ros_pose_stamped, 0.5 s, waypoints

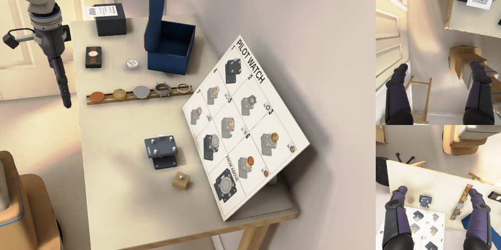R 364 -306 1131, 0 0 -100, 0 100 0, 126, tips 0 -74 146, 0 74 147. L 445 449 1083, 0 0 -100, 0 -100 0, 126, tips 0 75 146, 0 -74 147. Base. Camera 296 -1020 1693, 35 61 -71, 90 -43 8
right_pose: {position: {x: 0.3644, y: -0.3062, z: 1.1313}, orientation: {x: 0.000, y: -1.000, z: 0.001, w: 0.001}}
right_gripper: {position: 0.1261}
right_thumb: {thumb_x: 0.0000, thumb_y: -0.0744, thumb_z: 0.1461}
right_index: {index_x: 0.0000, index_y: 0.0736, index_z: 0.1467}
left_pose: {position: {x: 0.4450, y: 0.4493, z: 1.0831}, orientation: {x: 1.000, y: 0.000, z: -0.001, w: 0.000}}
left_gripper: {position: 0.1261}
left_thumb: {thumb_x: 0.0000, thumb_y: 0.0746, thumb_z: 0.1460}
left_index: {index_x: 0.0000, index_y: -0.0741, index_z: 0.1465}
base: {forward: 0.0000, left: 0.0000, turn_left: 0.000}

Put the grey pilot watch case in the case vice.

right_pose: {position: {x: 0.3642, y: -0.3064, z: 1.1314}, orientation: {x: 0.000, y: -1.000, z: 0.000, w: 0.000}}
left_pose: {position: {x: 0.4447, y: 0.4492, z: 1.0833}, orientation: {x: 1.000, y: 0.000, z: 0.000, w: 0.000}}
base: {forward: 0.0856, left: -0.0200, turn_left: 0.060}
